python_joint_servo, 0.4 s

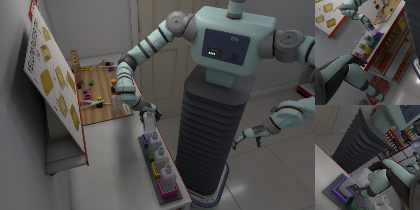R joints 37 43 -32 94 140 -130 -43, 375 -200 164, 1 0 -100, -71 70 -1, 46, tips 13 10 105, 18 69 105, 4 69 105. L joints 65 85 -90 131 78 -30 14, 337 210 183, 0 0 -100, -50 87 0, 81, tips 13 10 103, 18 -89 104, 3 -90 105. Torso joints 402. Base. Camera 1014 160 879, -68 -34 -65, -46 89 1
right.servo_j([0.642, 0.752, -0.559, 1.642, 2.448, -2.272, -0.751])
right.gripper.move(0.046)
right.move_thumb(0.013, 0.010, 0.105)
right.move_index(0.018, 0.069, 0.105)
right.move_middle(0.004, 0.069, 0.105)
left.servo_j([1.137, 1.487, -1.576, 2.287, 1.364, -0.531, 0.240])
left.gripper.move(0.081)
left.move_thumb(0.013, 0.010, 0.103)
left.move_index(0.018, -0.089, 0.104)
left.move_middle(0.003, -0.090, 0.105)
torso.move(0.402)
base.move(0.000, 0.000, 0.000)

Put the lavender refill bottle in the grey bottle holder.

right.servo_j([0.593, 0.701, -0.551, 1.602, 2.355, -2.273, -0.833])
right.gripper.move(0.032)
right.move_thumb(0.014, 0.021, 0.104)
right.move_index(0.018, 0.062, 0.105)
right.move_middle(0.004, 0.064, 0.104)
